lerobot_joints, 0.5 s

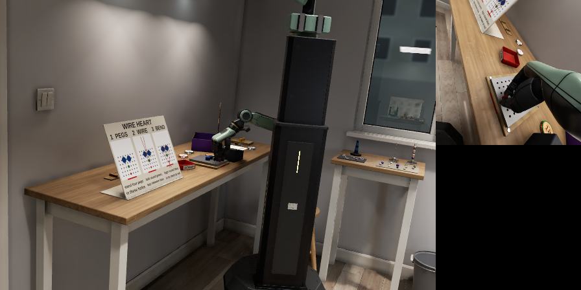R joints -96 -16 120 6 -68 -9, 3 377 45, 0 0 -100, -25 97 0, 0, tips 19 43 149, 22 69 150, 8 54 76, -13 51 67. Torso joints 764. Base. Camera -2255 495 581, 98 -4 -20, -3 -100 9
{"j1.pos": -95.9, "j2.pos": -15.8, "j3.pos": 120.2, "j4.pos": 5.7, "j5.pos": -68.0, "j6.pos": -9.2, "grip.pos": 0, "thumb_x.pos": 19.5, "thumb_y.pos": 42.7, "thumb_z.pos": 148.9, "index_x.pos": 21.7, "index_y.pos": 69.3, "index_z.pos": 150.4, "middle_x.pos": 8.0, "middle_y.pos": 54.2, "middle_z.pos": 75.8, "ring_x.pos": -13.4, "ring_y.pos": 51.4, "ring_z.pos": 67.2, "t1.pos": 763.7, "forward.pos": 0.0, "left.pos": 0.0, "turn_left.pos": 0.0}

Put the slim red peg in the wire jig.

{"j1.pos": -95.9, "j2.pos": -15.8, "j3.pos": 120.2, "j4.pos": 5.7, "j5.pos": -68.0, "j6.pos": -9.2, "grip.pos": 5, "thumb_x.pos": 19.4, "thumb_y.pos": 38.9, "thumb_z.pos": 148.9, "index_x.pos": 20.8, "index_y.pos": 73.0, "index_z.pos": 150.4, "middle_x.pos": 8.0, "middle_y.pos": 53.2, "middle_z.pos": 77.7, "ring_x.pos": -13.4, "ring_y.pos": 50.4, "ring_z.pos": 69.7, "t1.pos": 763.6, "forward.pos": 0.1, "left.pos": 0.0, "turn_left.pos": 0.0}
